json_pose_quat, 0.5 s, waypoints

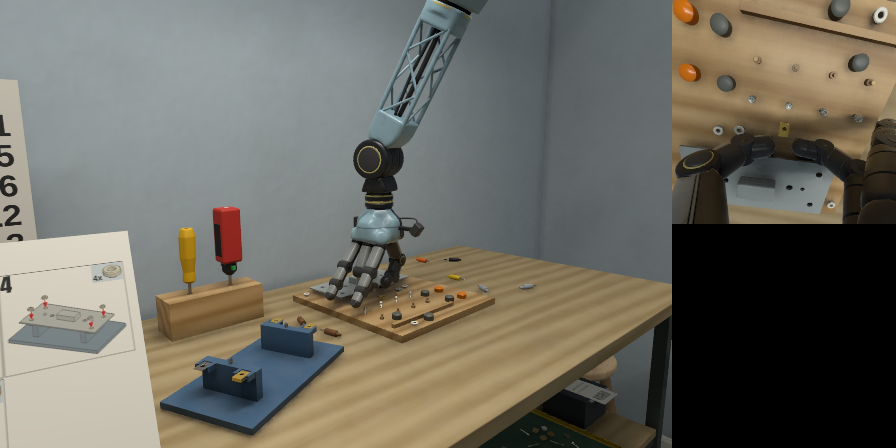R 656 -411 35, 0 0 -100, 26 96 0, 19, tips 0 -23 158, 30 120 162, 0 20 160, -30 125 157. Camera 296 537 349, 43 -89 -17, -90 -43 -2
{"arm": {"position": [0.656, -0.411, 0.035], "rotation": [0.001, -0.133, -0.991, 0.000], "gripper": 0.019, "thumb": [0.000, -0.023, 0.158], "index": [0.030, 0.120, 0.162], "middle": [0.000, 0.020, 0.160], "ring": [-0.030, 0.125, 0.157]}}

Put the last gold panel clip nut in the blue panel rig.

{"arm": {"position": [0.656, -0.412, 0.018], "rotation": [0.001, -0.176, -0.984, 0.000], "thumb": [0.000, -0.022, 0.158], "index": [0.030, 0.124, 0.157], "middle": [0.000, 0.020, 0.159], "ring": [-0.030, 0.124, 0.157]}}
